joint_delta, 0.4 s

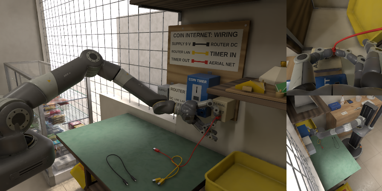R joints -8 66 -45 83 -100 40 -37, 731 -485 1033, 29 -95 -12, 0 13 -99, 6, tips 0 -16 157, 30 94 176, 0 12 159, -30 94 176. Torso joints 763. Camera -170 -693 1384, 79 55 -27, 58 -82 0

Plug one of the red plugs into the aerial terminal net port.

R510505509473520502471494t500513492i500500500m500477486r500500500
